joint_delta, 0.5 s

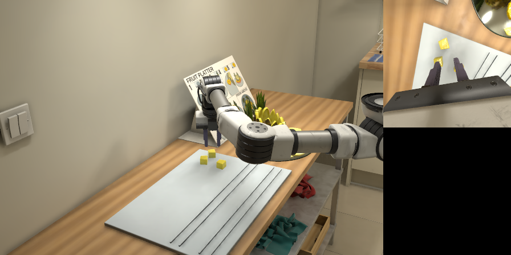R joints -48 94 83 96 84 88 9, 786 -31 90, 8 -13 -99, -85 -53 0, 33. Torso joints 614. Base. Camera 128 1129 718, 50 -78 -39, -85 -52 -4

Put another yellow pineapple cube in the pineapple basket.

R515487517434508503623500 B500500500
